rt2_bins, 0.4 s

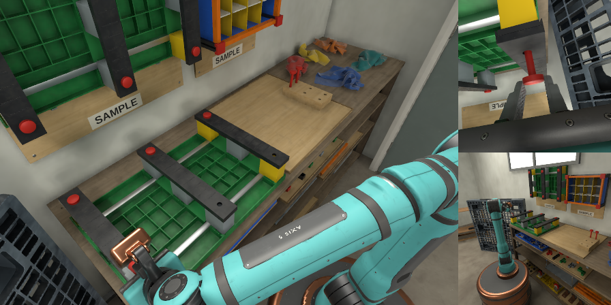R 422 476 178, 81 9 -58, -11 99 0, 30. Camera 88 510 788, 53 -48 -70, -67 -74 1

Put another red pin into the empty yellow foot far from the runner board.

0 128 128 109 128 128 128 205
